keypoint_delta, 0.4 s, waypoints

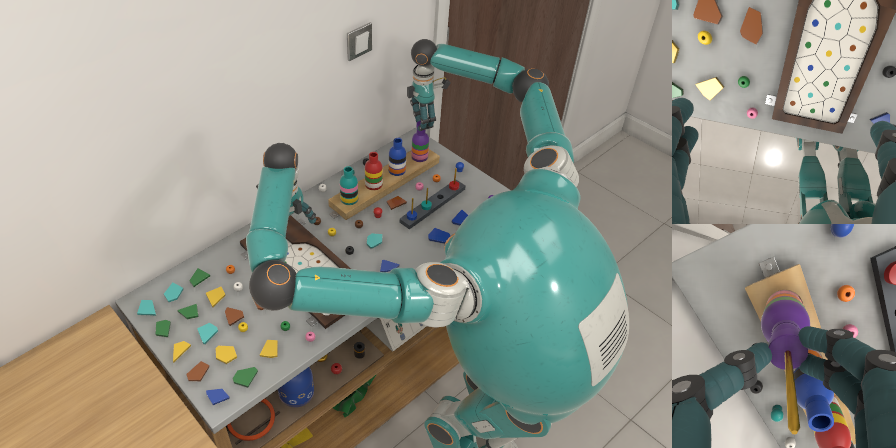R 199 1275 1660, 1 100 -1, 35 -1 -94, 18, tips 0 -17 144, 12 19 146, -12 18 146. L -156 1183 1121, 0 100 0, 65 0 76, 126, tips 0 75 145, 12 -74 147, -12 -74 147. Base. Camera 1434, -3 71 70, 100 4 0

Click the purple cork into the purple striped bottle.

R500494499504500487494500515t500533481i500473487m500473488 L500500500 B500500500
